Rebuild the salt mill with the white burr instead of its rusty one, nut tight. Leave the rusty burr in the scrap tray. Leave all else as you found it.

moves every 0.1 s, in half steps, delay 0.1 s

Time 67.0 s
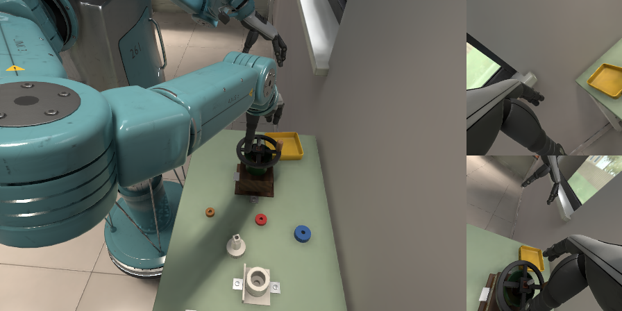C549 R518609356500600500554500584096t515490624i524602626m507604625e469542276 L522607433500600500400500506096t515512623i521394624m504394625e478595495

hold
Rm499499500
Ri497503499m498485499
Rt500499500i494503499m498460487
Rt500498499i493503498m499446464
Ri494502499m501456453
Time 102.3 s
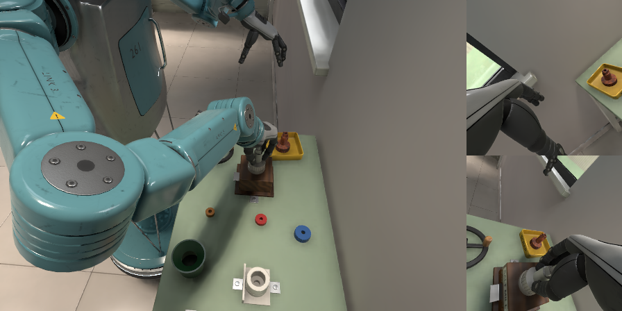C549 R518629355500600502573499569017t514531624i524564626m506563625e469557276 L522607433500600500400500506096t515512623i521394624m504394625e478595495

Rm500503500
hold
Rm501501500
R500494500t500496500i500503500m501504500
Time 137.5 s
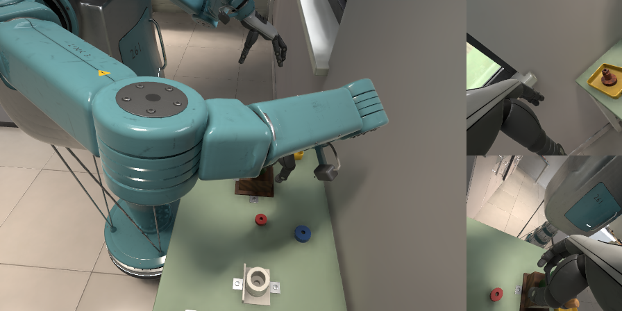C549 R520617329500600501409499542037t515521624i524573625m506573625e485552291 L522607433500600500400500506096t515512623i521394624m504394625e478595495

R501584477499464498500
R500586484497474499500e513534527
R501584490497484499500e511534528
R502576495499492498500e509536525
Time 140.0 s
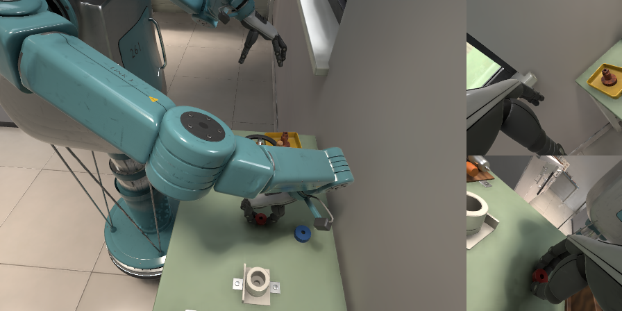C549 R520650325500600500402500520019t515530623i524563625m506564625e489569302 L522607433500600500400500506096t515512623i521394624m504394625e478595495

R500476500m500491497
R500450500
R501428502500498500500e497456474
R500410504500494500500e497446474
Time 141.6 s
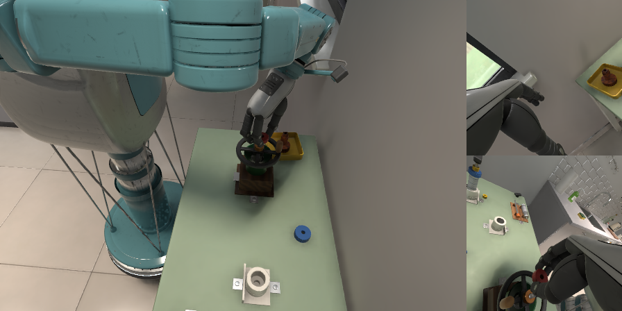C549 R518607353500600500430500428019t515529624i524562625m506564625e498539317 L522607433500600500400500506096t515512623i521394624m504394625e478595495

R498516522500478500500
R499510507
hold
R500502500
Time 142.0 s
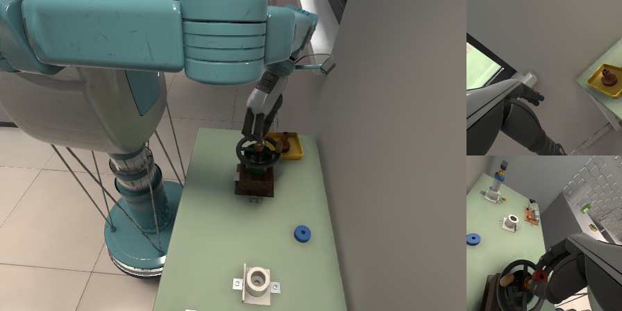C549 R518609356500600500438500422019t515529624i524562625m506564625e499540320 L522607433500600500400500506096t515512623i521394624m504394625e478595495

hold
hold
R502504499
R502510499
R500512500
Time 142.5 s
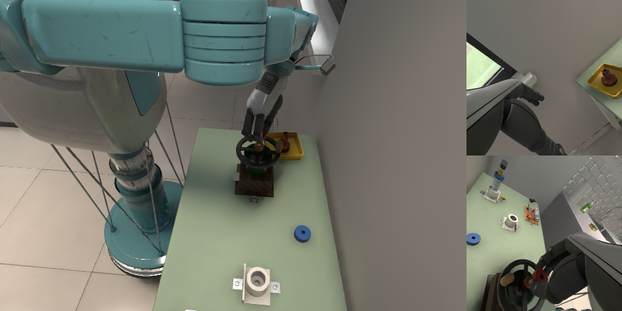C549 R518610356500600500438500422019t515529624i524562625m506564625e499541320 L522607433500600500400500506096t515512623i521394624m504394625e478595495

R500512500
R500510500
R500510500
hold
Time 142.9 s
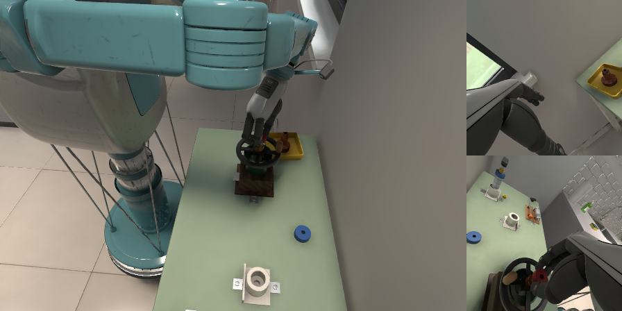C549 R518612356500600500438500422019t515529624i524562625m506564625e499543320 L522607433500600500400500506096t515512623i521394624m504394625e478595495

hold
hold
R500506500500504500500
R500510500500512500500
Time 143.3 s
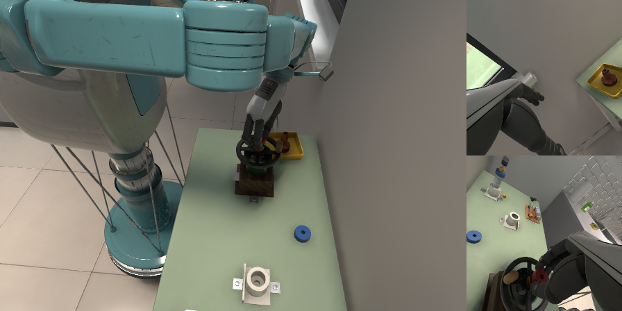C549 R518613356500600500437500423019t515529624i524562625m506564625e499543320 L522607433500600500400500506096t515512623i521394624m504394625e478595495

R500508500500538500500e500510496
R500502500500568500500e498510488
R500502500501592502500
R500502500501606502500e490516462
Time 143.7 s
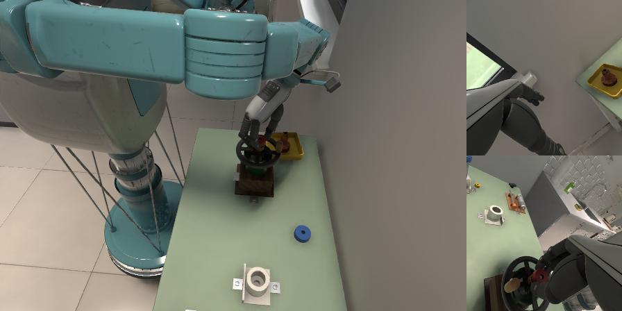C549 R518614356500600500410500457019t515529624i524562625m506564625e499546317 L522607433500600500400500506096t515512623i521394624m504394625e478595495

R500504500500612500500
R500504500500612500500e475506434
R500502500500612500500
R500502500500614500500
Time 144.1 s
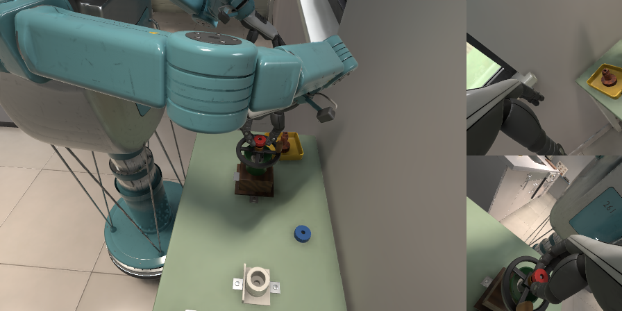C549 R518614355500600500406500535019t515529624i524562625m506564625e494547305 L522607433500600500400500506096t515512623i521394624m504394625e478595495

R501504502502614499500e449496414
R503504501502612499500
R502502499500612500500e439484424
R502504499500612500500
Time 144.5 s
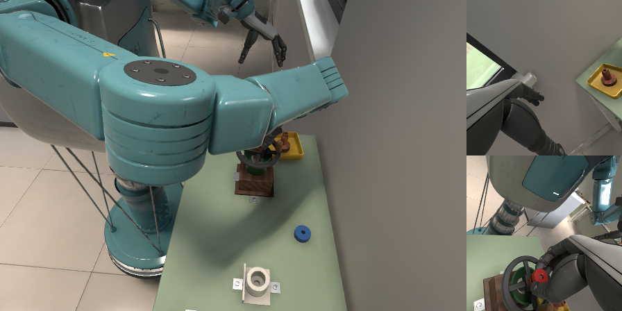C549 R518614356500600499462501592018t516529624i525562625m506564625e482545288 L522607433500600500400500506096t515512623i521394624m504394625e478595495

R503504498502604499500e446466448
R503504498502596499500
R503504498502584499500e482436492
R503502498502566499500
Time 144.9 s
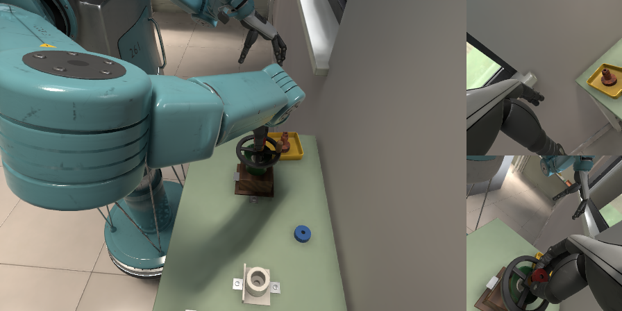C549 R518614356500600500530500595018t516529624i525562625m506563625e474535281 L522607433500600500400500506096t515512623i521394624m504394625e478595495

R502502499500552500500e497460506
R500504500501548502500e493504492
R500504500501550502500e487538480 Le498496501
R500504500500566500500e486568476
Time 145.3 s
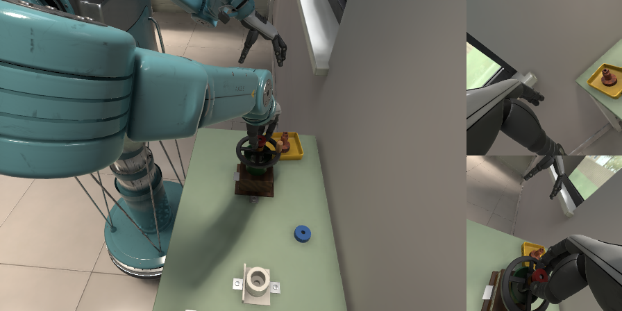C549 R518614356499600500563500578018t516529624i525562625m506564625e473534280 L522607433500600500400500506096t515512623i521394624m504394625e477595495

R501504497497584499500
R503504496499598498500
R503504498501606497500e547534538
R503504498502612499500
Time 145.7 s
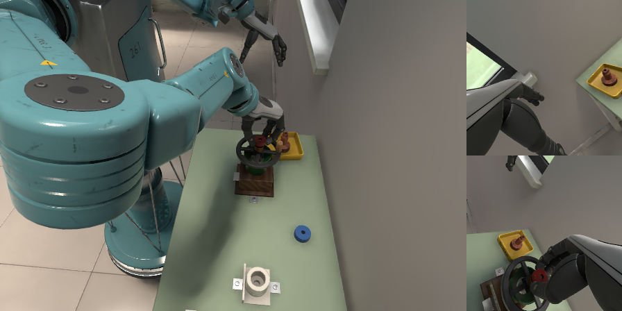C549 R518614356499600500598501522018t516529624i525562625m506564625e477544282 L522607433500600500400500506096t515512623i521394624m504394625e478595495

R503504498500614500500e573524578
R501502497497614499500
R501502497497612499500e562516591
R501504497498610501500e554486596
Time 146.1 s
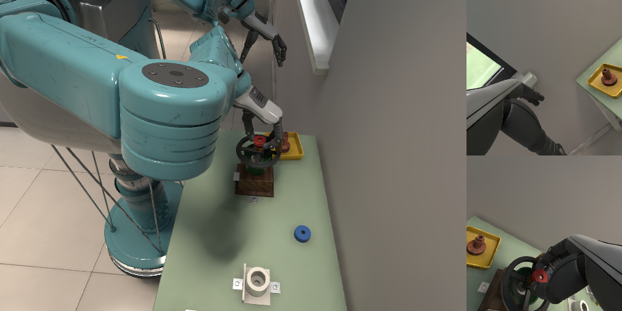C549 R518614356500600501583501444018t516529624i524562625m506563625e491549299 L522607433500600500400500506096t515512623i521394624m504394625e478595495

R499504498498606501500e544456590
R499502498498590501500t500518495i498492498e530450579
R499502498498566501500e517464550
R499502498498540501500
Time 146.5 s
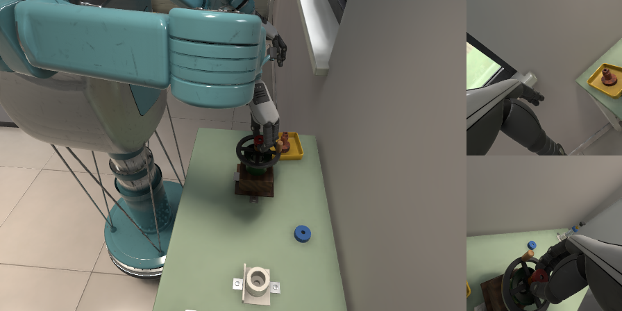C549 R518614356500600501533501406018t515529624i524562625m506563625e497540314 L522607433500600500400500506096t515512623i521394624m504394625e478595495

Re503490514
hold
hold
R499504498500500500500
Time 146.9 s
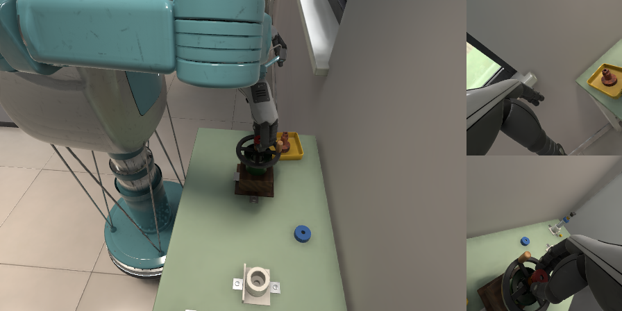C549 R518614356500600501526500403019t515529624i524561625m506563625e498539316 L522607433500600500400500506096t515512623i521394624m504394625e478595495

Rt501509498i499496499m500496499
Rt501500500i500501500m500499500
Rt500499500m500501500
Rt500499500i500502500m500502500
Rt500499500i500502500m500503500
Rt500498500i500503500m500503500
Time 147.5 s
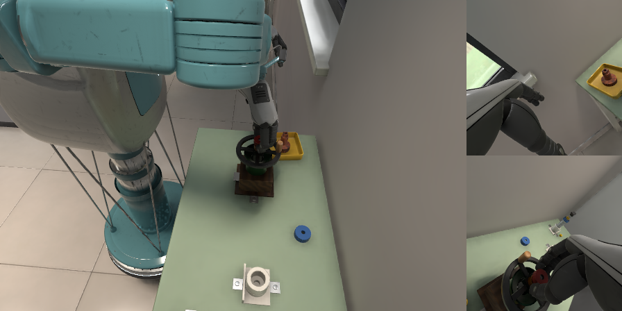C549 R518615356500600500526501403023t515526624i524564625m506565625e498539316 L522607433500600500400500506096t515512623i521394624m504394625e478595495

Rt500497500i500503500m500503500
Rt499497500
Rt500499500i500503500
Ri500503500m500501500
R500492500t500499500i500504500m500503500
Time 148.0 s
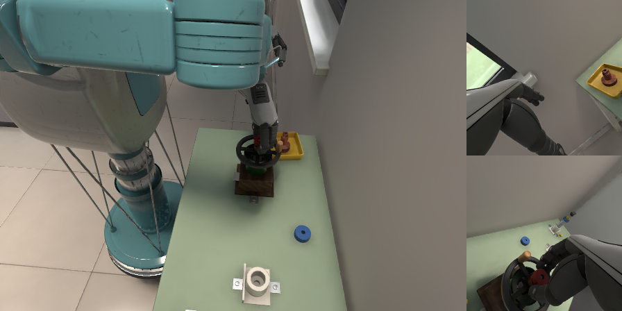C549 R518615356500600500526500403029t515523624i524567625m506568625e498539316 L522607433500600500400500506096t515512623i521394624m504394625e478595495

R500482500e498482501
R500476500500482500500e494458497
R500476500500450500500e487452484
R500482500500422500500e480468461
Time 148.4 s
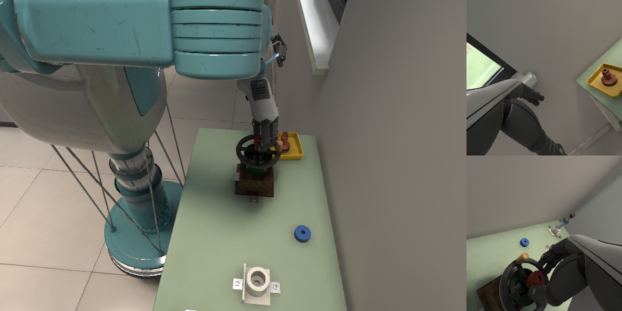C549 R518611356500600501535501406033t515523624i524571625m506571625e496533314 L522607433500600500400500506096t515512623i521394624m504394625e478595495

R499492498500404500500e472484438
R499500498500394500500e464486424
R500500500502392499500
R498500501502392499500e442492413
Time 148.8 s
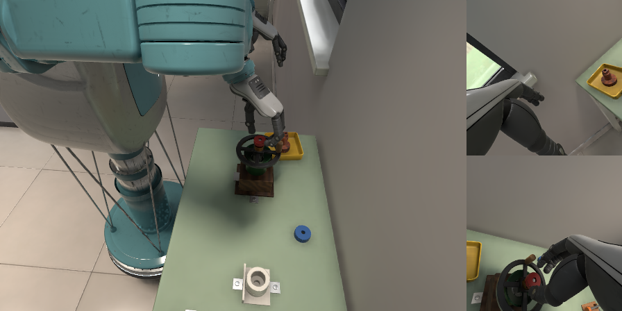C549 R518610355500600500588500452033t515523624i524571625m506571625e489529300 L522607433500600500400500506096t515512623i521394624m504394625e478595495

R500500500500392500500e433504405
R500500500500390500500e428524407
R499502498500390500500
R501500497502406499500
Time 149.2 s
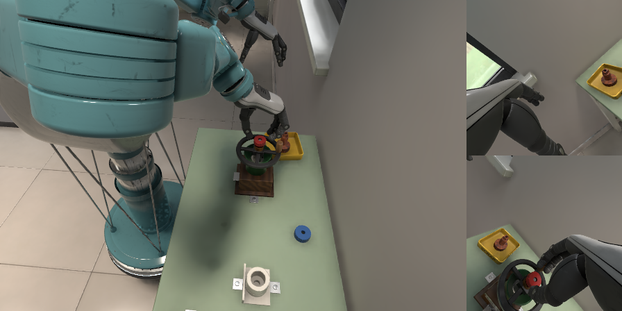C549 R518610356499600499595501530033t515523624i524571625m506571625e475531282 L522607433500600500400500506096t515512623i521394624m504394625e477594495

R504498500503432501500
R503500501503450501500
R500500500500456500500e504460519
R501500497500458500500
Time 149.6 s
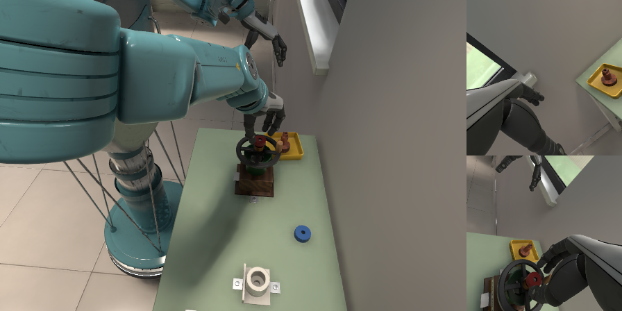C549 R518610356499600500570500572033t515523624i524571625m506571625e472525282 L522607433500600500400500506096t515512623i521394624m504394625e477595495

R503498498500458500500e508478518
R504498500499458498500
R501502502500458500500e497558474
R498502501500458500500 Le500500500
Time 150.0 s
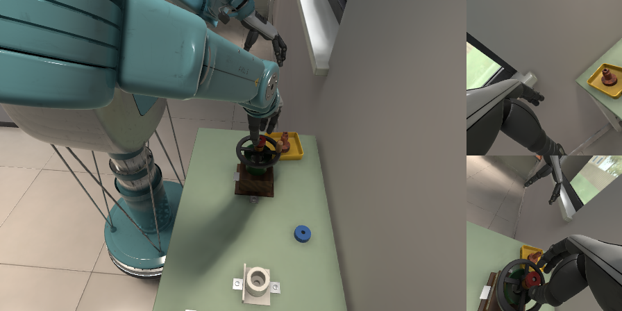C549 R518609355500600500545500589033t515523624i524571625m506571625e473527282 L522607433500600500400500506096t515512623i521394624m504394625e478596495

R497500499500456500500e501568481 Le497498499
R498498501500446500500e510572492
R499502498500424500500
R502502499500402500500
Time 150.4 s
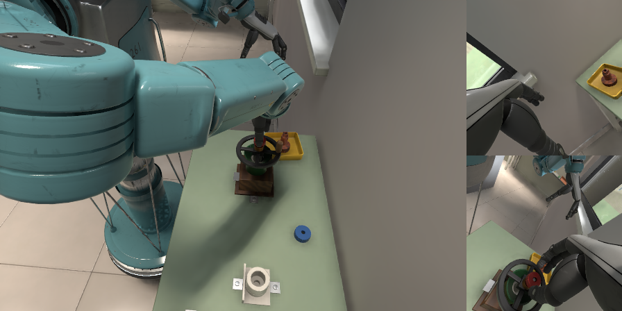C549 R518610355500600500510500600033t515523624i524571625m506571625e475541281 L522607433500600500400500506096t515512623i521394624m504394625e478596495

R501500502502390499500e560526558
R499500503502390499500
R500500500500390500500
R499502498497390499500e556504583
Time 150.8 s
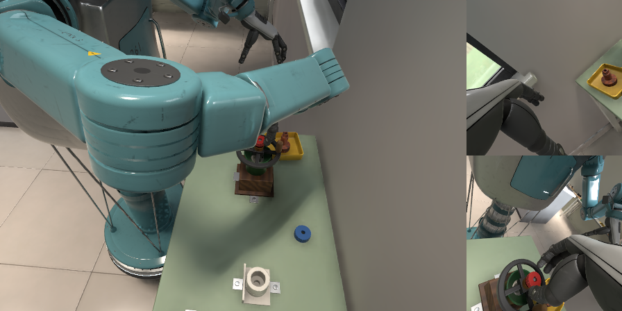C549 R518609356500600501437499578033t515523624i524571625m506571625e488546294 L522607433500600500400500506096t515512623i521394624m504394625e478595495

R500500500499390498500e551492586
R500500500499390498500e542486584
R499502498497390499500
R501500497498390497500e523486562
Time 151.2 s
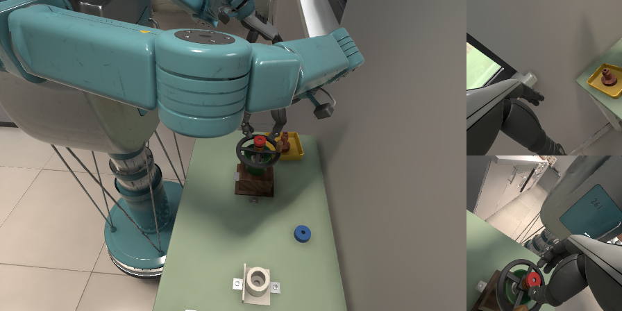C549 R518610356499600502400499508033t515523624i524571625m506571625e496545311 L522607433500600500400500506096t515512623i521394624m504394625e478595495

R502500499498392497500
R502502499499398498500e510484538
R500512500500414500500
R500518500500436500500t500505500i500496500m500496500
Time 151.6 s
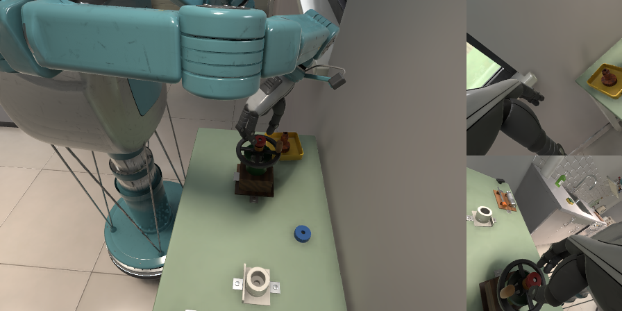C549 R518610356500600501422500437033t515523624i524571625m506571625e499542319 L522607433500600500400500506096t515512623i521394624m504394625e478595495

R500522500499466498500t500511500i500490500m500490500
R500520500t501503500i500499500m500499500
R500512500t501508498i499497499m500497499
Rt501514495i499496498m500496497
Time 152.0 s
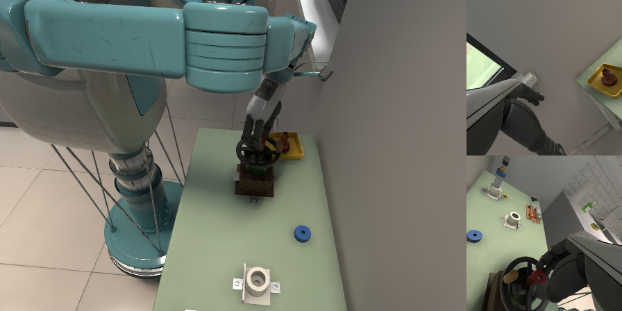C549 R518614356500600500438500422024t515527625i524566625m506566625e499544320 L522607433500600500400500506096t515512623i521394624m504394625e478595495

Rt502519494i499492498m500492497
Ri499493498
Ri499493498m500493498
hold
R499500498500506500500t502517495
R499500498500520500500
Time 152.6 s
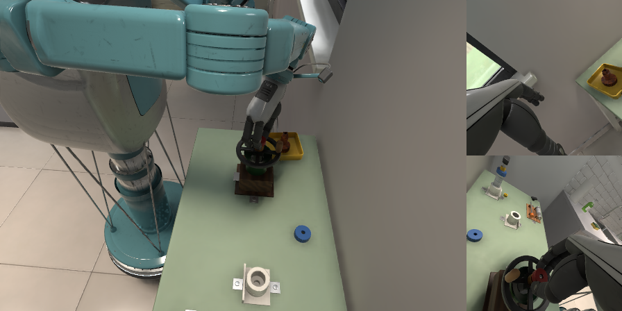C549 R518614356500600500438500422019t515530624i524564624m507565624e499544320 L522607433500600500400500506096t515512623i521394624m504394625e478595495

R499500498500540500500e500502496
R499500498501568502500
R499500498501592502500
R499500498500604500500e490514462
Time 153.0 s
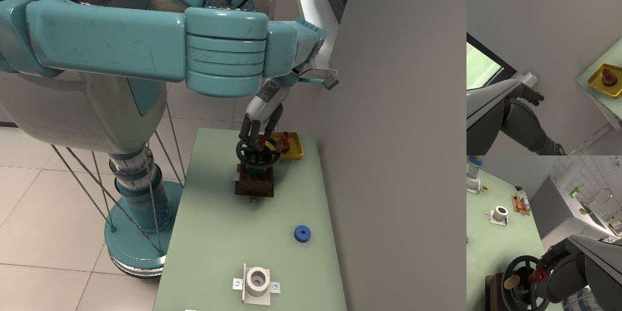C549 R518614356500600501414500450019t516530624i524564624m507565624e498546317 L522607433500600500400500506096t515512623i521394624m504394625e478595495

R499500498500608500500
R499500498500610500500e476506436
R499500498501610502500
R499500498501610502500e461498421
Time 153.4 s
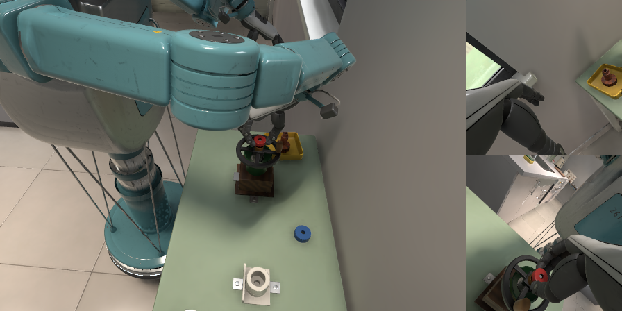C549 R518614356501600500403501525019t516530624i524564624m507565624e494548305 L522607433500600500400500506096t515512623i521394624m504394625e478595495

R498500501501610502500
R498500501500610500500
R500500500500608500500e442488425
R500500500502608499500
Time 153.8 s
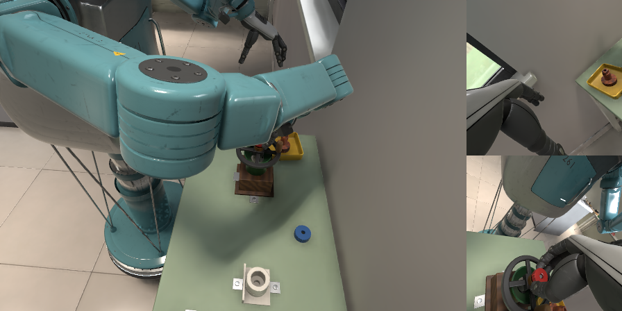C549 R518614355500600499451501587019t516530624i524564624m507565624e483546288 L522607433500600500400500506096t515512623i521394624m504394625e478595495

R500500500502602499500e445468446
R500500500503588501500
R500502500501574502500
R502502499500568500500
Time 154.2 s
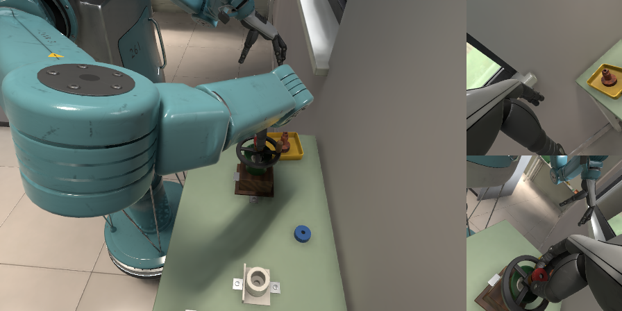C549 R518614355500600500518500598019t516531624i524564625m507565624e474539280 L522607433500600500400500506096t515512623i521394624m504394625e478595495

R500500500500562500500e490464499
R498500501501556502500e489500492
R501502502501556502500e486534483
R500502500500560500500
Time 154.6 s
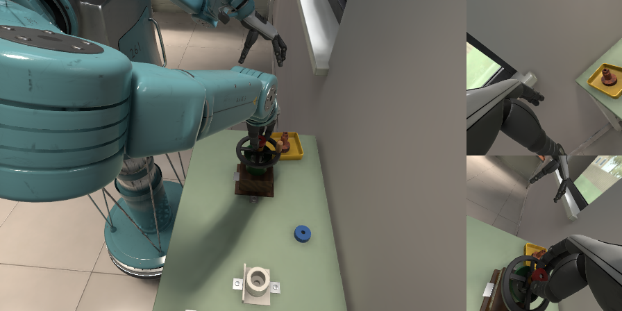C549 R518615355499600500558500582019t516531624i524564624m507565624e471538278 L522608433500600500400500506096t515512623i521394624m504394625e478595495

R500502500500572500500
R503502501500584500500
R504502500500594500500e538528527
R503500501499604498500
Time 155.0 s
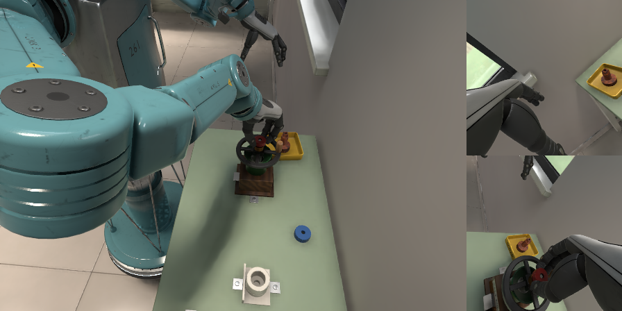C549 R518614356499600500592501540019t516531624i524564625m507566625e474545280 L522607433500600500400500506096t515512623i521394624m504394625e477595495

R504500500497608499500
R503500498498610501500e571522582
R503500498498610501500
R502502499498610501500t500517494m499493497e560504595
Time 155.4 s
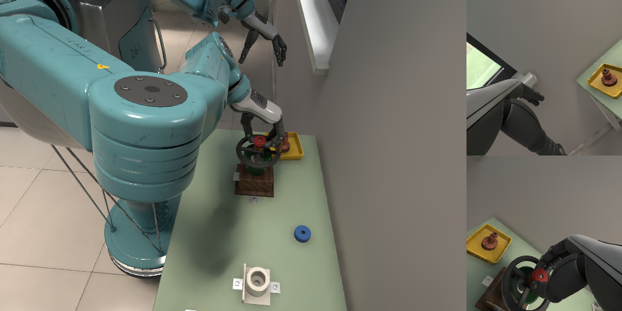C549 R518614356499600501593501464019t516530624i524564624m507565624e488550295 L522607433500600500400500506096t515512623i521394624m504394625e478595495

R502502499498608501500e553466594
R501500497497602502500e542440591
R501500497497582502500e527446572
R501500497498558501500e514462545
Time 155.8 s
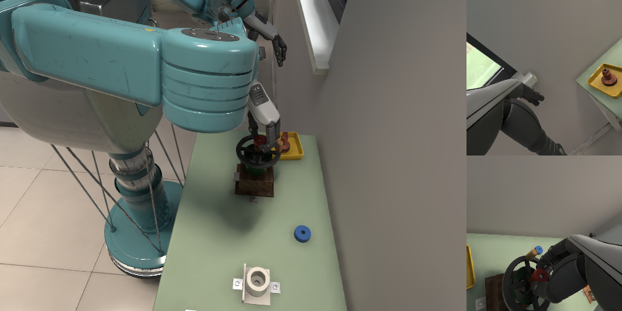C549 R518615356500600501545501411019t515530624i524564624m506565624e497541313 L522607433500600500400500506096t515512623i521394624m504394625e478595495

R500500496498532501500
hold
hold
Rt501516495i499495499m500494498
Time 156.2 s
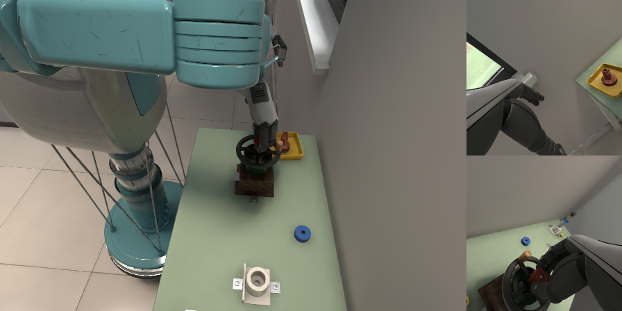C549 R518615356501600501526501404019t515530624i524564624m506565624e498539316 L522607433500600500400500506096t515512623i521394624m504394625e478595495

Rt500507498i500498499m500497499
Rt500499500i500501500m500501500
hold
R499500498t500499500i500502500m500502500
Rt500499500i500503500m500503500
Ri500502500m500501500
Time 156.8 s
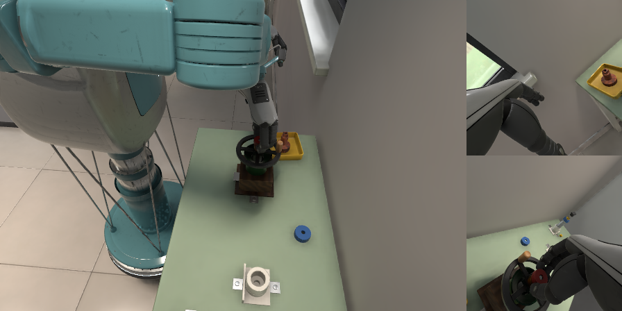C549 R518614356500600500526500403024t515527624i524565624m506566624e498539316 L522607433500600500400500506096t515512623i521394624m504394625e478595495

hold
hold
R500492500t500498499i500501500m500501500
R500480500500496500500
R500476500500472500500
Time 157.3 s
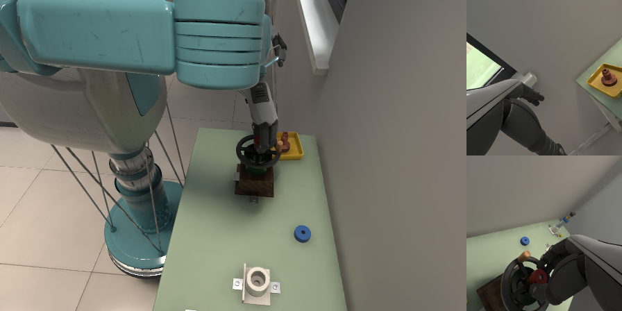C549 R518613356500600500526500404027t515525624i524567624m506568624e497538315 L522607433500600500400500506096t515512623i521394624m504394625e478595495

R500480500500440500500t500498501i500502501m500502501e485466469
R500488500500414500500t500498501i500503501m500502501e478468457
R500494500500400500500m501502501e470472441
R499498498500394500500i500502500m501502500
